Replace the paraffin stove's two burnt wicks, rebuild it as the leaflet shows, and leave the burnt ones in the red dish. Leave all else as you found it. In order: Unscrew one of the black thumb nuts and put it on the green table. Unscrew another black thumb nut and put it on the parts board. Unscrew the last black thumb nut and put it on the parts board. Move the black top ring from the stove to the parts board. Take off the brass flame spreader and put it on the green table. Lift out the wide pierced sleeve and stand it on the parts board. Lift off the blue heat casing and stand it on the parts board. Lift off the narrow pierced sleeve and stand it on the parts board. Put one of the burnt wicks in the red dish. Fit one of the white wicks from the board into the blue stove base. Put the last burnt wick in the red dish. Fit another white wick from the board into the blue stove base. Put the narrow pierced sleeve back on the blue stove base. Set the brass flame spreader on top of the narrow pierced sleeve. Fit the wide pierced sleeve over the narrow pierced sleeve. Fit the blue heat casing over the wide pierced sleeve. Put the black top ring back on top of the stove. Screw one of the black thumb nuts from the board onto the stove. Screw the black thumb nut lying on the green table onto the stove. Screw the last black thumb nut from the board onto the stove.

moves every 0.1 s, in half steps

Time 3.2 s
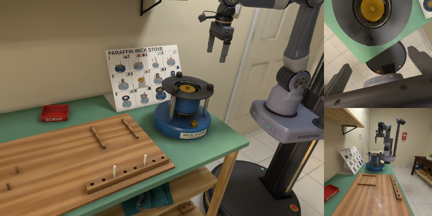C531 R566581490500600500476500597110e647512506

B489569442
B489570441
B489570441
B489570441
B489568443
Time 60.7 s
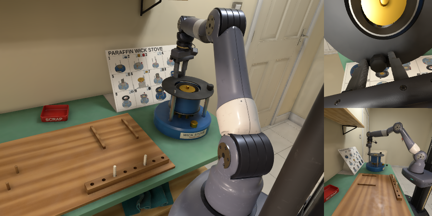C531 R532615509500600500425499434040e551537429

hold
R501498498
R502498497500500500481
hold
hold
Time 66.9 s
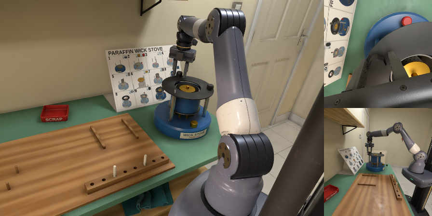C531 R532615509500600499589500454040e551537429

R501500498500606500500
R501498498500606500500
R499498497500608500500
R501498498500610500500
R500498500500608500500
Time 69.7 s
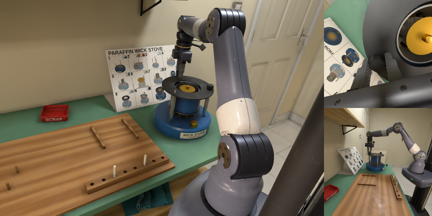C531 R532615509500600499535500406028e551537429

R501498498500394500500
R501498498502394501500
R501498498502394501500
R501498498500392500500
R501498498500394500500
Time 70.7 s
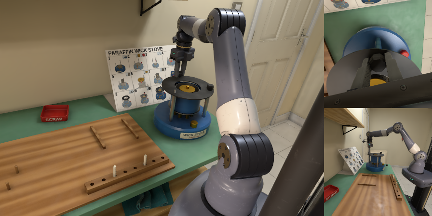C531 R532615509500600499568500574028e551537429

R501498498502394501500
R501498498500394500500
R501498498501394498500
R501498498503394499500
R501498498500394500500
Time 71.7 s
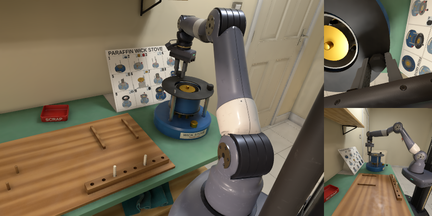C531 R532614510500600500420500560028e551537429

R501494498
hold
hold
hold
R501478496500502500500
R498460489500504500500
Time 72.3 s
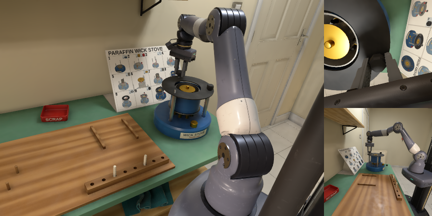C531 R532612509500600500420500560028e551537428

R488460461500506500500
R476474434500512500500
R475482429500524500500
R478490435500532500500
R480494436500536500500
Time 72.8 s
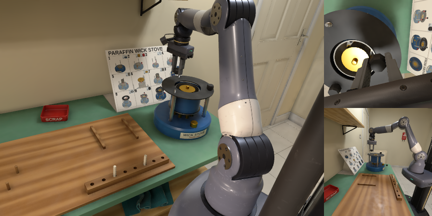C531 R527606495500600500432500573028e550527416

R477496432500536500500
R475496426500536500500
R472498419497536501500
R472498415497536501500
R472502412500536500500
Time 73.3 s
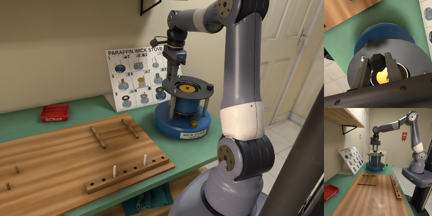C531 R520605474500600500461500592028e551518400

R471508414500536500500
R472516422499536502500
R477526430499536502500
R478536435497536501500
R479548441497536501500
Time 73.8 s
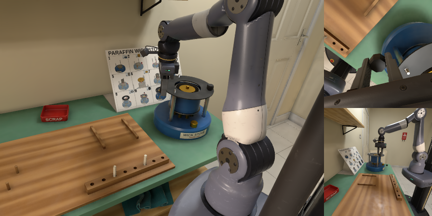C531 R512612453500600500495500600028e551514388

R480558446500536500500
R484574451500536500500
R485590457500534500500
R489596469499530502500
R491602477499530502500
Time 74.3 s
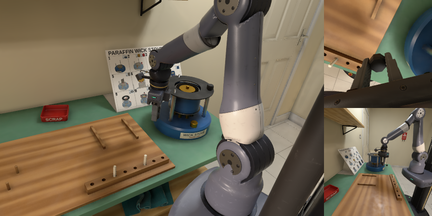C531 R508633440501600500527500596028e545516392

R495602485500528500500
R498596492500524500500
R501584496502518501500
R501566498502514501500
R500544500
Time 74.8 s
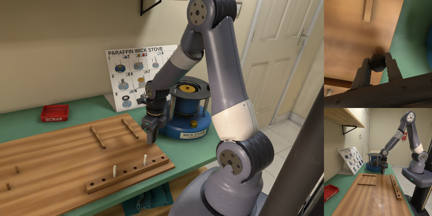C531 R507658438500600500547500588028e533526406

R500528500500502500500
R503514499
R503506499500500500512
hold
hold
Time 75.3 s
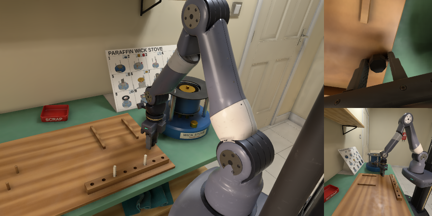C531 R507662438500600500548500588041e531528408

hold
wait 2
R500482500
R500460500500502500500
R503438499500508500500
R503422499500518500500
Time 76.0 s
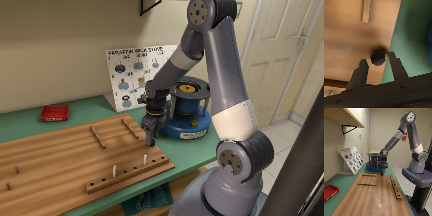C531 R507655438500600500550500587040e535524403

R506410502500530500500
R510402507500540500500
R517400511500544500500
R523404515500546500500
R532408524500550500500
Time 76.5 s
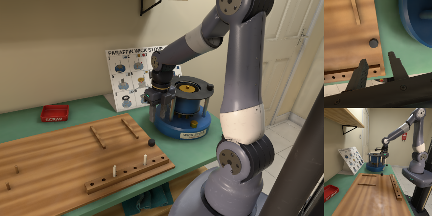C531 R510629440500600500578500563040e549515388

R541414532498552499500
R545428534498554499500
R545446534500556500500
R545458534500558500500
R546464535500558500500
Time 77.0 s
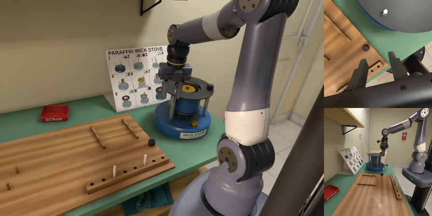C531 R522610450500600500599500514040e556512383

R548470539500558500500
R555474544500558500500
R557480545498556499500
R560484547500558500500
R565490550501558498500
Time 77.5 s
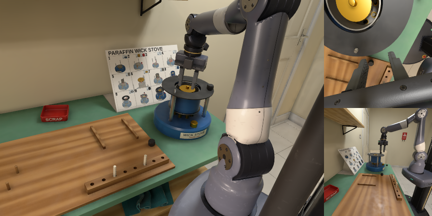C531 R537604462499600499591501459040e559513387

R568494552501556498500
R571498556500558500500
R571498556500558500500
R570498553501556498500
R565500550501550498500
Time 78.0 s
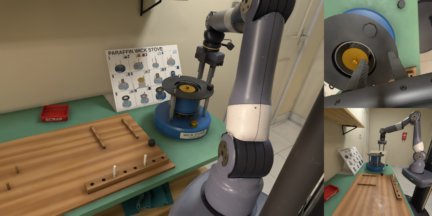C531 R556603477499600500556500417040e563516397

R550500537500538500500
R534500525500526500500
R517500511501514498500
R505500503
hold
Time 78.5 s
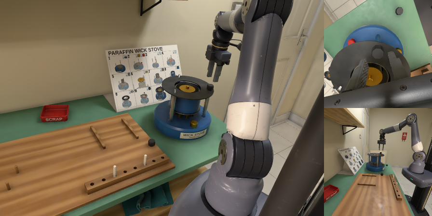C531 R564603483500600500536500407040e565518403

hold
hold
R501502498500492500500
R501506498500484500500
R501512498500476500500
R498516499500470500500
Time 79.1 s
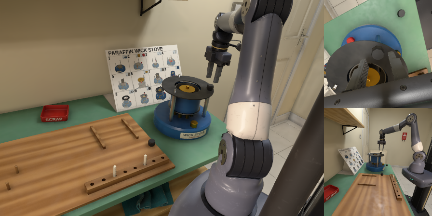C531 R565605483500600500547500412040e565518403

R500518500500466500500
R500518500500466500500
R501520498500474500500
R501526498500482500500
R501532498500490500500
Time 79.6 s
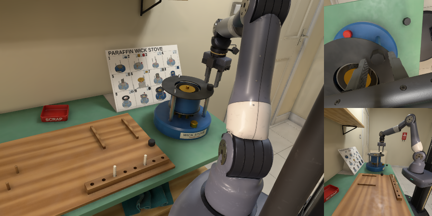C531 R565611483500600500568500427040e565519405

R500532500
R500520500
hold
R499500497
R499500497500500500480
hold
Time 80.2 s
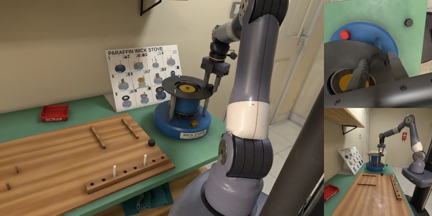C531 R564615483500600499569500428040e565520407

hold
hold
hold
hold
hold
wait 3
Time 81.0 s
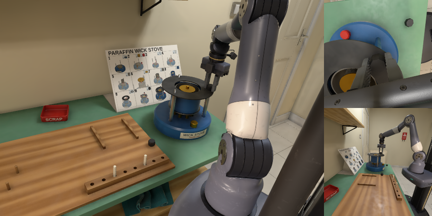C531 R564615483500600500569500428028e565520407

R501498498500456500500
R501498498500414500500
R501498498500400500500
R501498498500396500500
R501498498502396501500
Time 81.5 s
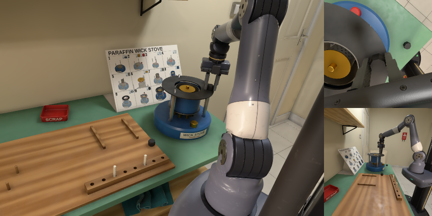C531 R564615483500600499600500501028e565520407

R501498498502398501500
R501498498500396500500
R501498498500398500500
R501498498500398500500
R501498498501396498500
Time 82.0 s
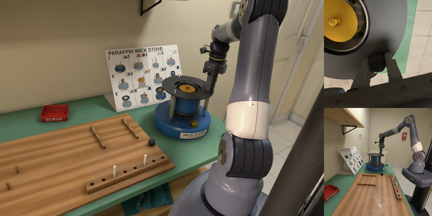C531 R564615483500600499554500584028e565520407

R501498498501396498500
R501498498500396500500
R501498498502398501500
R501498498503396499500
R501498498503396499500
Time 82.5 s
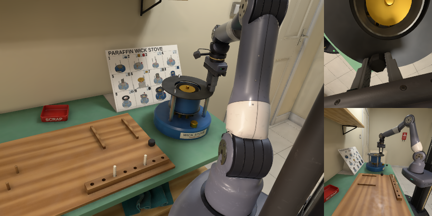C531 R564615483500600500459500591028e565520407

R501498498503398499500
R501498498502398501500
R501498498502404501500
R501498498502430501500
R501498498500464500512
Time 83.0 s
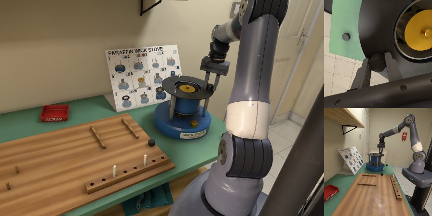C531 R564615483500600500406500535028e565520407

R501498498500486500500
R501500498502496501500
hold
R498498499
hold
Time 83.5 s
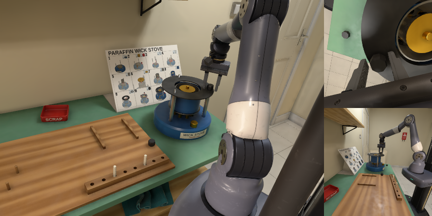C531 R565615483500600500405500531040e565520406

hold
hold
R501500498500546500500
R501500498500592500500
R500500500500606500500
R500500500499606502500
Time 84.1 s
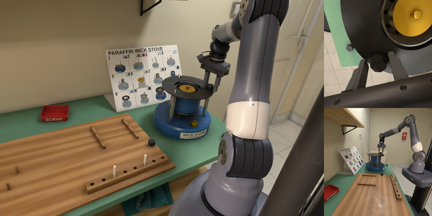C531 R565615483500600500435500576040e565520406

R500500500499608502500
R501498498500608500500
R499498497500606500500
R498498499500608500500
R500500500500608500500
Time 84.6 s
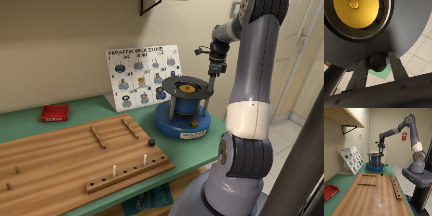C531 R564615483500600500532500595040e565520406

R501500498499606502500
R501500498499606502500
R500498500500606500500
R500498500500606500500
R501500498500606500500
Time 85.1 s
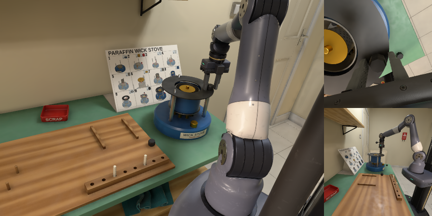C531 R565615483500600500597500523040e565520407

R501500498500608500500
R498500499500606500500
R498498499499606502500
R500498500499608502500
R501500498500608500500
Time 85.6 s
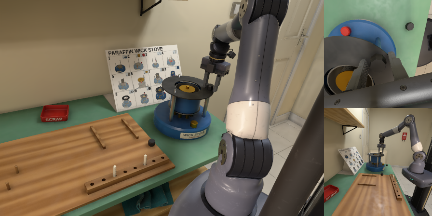C531 R565615483500600499570500428040e565520407

R501500498500606500500
R500498500500606500500
R500498500500606500500
R498500499500606500500
R499500497500608500500
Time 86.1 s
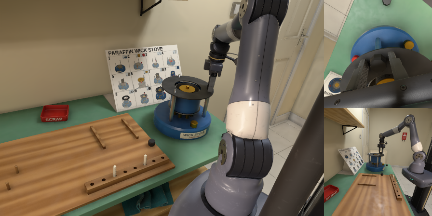C531 R564615483500600500476500403040e565520407

R501500498500608500500
R500498500500602500500
R500498500500580500500
R501500498500554500500
R501500498500526500500
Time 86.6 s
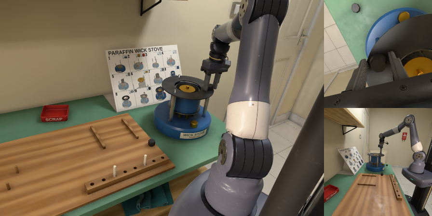C531 R565615483500600500412500452040e565520407

R500498500500508500500
hold
R499500497500500500481
hold
hold
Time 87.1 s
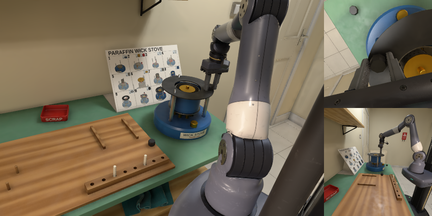C531 R564615483500600500410500455030e565520407

hold
hold
hold
R500498500501454498492
R500498500503408499500
R500498500503394499500
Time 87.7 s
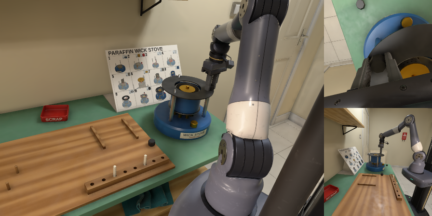C531 R565615483500600500431500428028e565520407

R500498500501394498500
R500498500501394498500
R500498500501394498500
R500498500502392501500
R500498500502392501500
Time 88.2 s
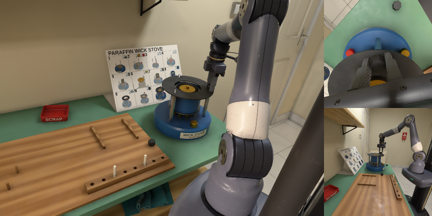C531 R565615483500600500526500403028e565520407

R500498500501394498500
R501498498503394499500
R501498498502392501500
R501498498500392500500
R501498498500394500500
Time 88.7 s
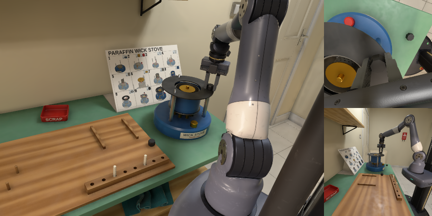C531 R564615483500600500596500472028e565520407

R501498498500392500500
R501498498500392500500
R501498498500392500500
R501498498500394500500
R501498498500392500500
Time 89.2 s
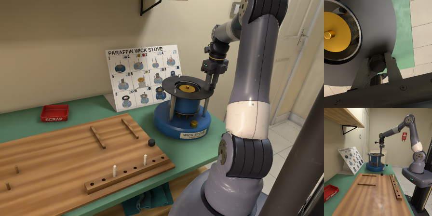C531 R564615483500600500574500568028e565520407

R501498498500394500500
R503498499500392500500
R503498499500394500500
R503498499501394498500
R503498499501392498500
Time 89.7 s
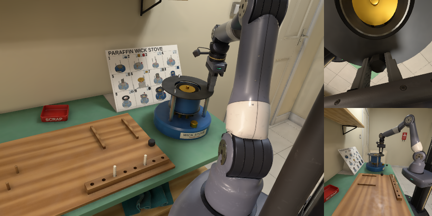C531 R564615483500600500481501598028e565520407

R503498499502392501500
R503498499502392501500
R503498499503398499500
R502498501503420499500
R502498501500446500512
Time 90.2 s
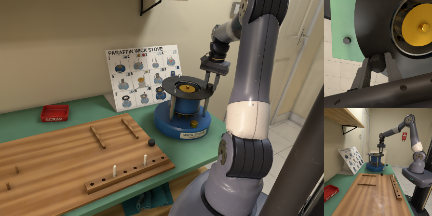C531 R564615483500600500410500543028e565520406

R502498501500472500500
hold
hold
hold
hold
R499500497500546500500
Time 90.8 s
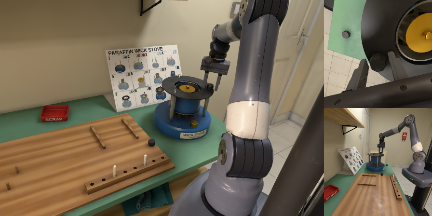C531 R565615483500600500405500531040e565520407

R499500497500592500500
R500500500502606501500
R500500500500606500500
R501498498500606500500
R501498498500608500500
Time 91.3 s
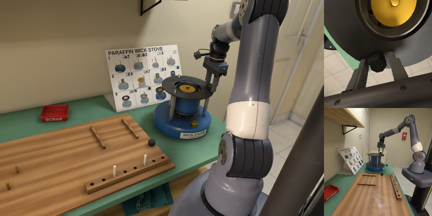C531 R565615483500600500470500595040e565520406

R501500498500608500500
R500500500499608502500
R498500499499606502500
R499498497500608500500
R501498498500606500500
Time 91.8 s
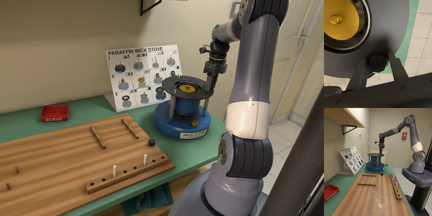C531 R565615483500600500567500574040e565520406

R500500500500606500500
R500500500500608500500
R498498499500606500500
R501498498499608502500
R501500498499608502500
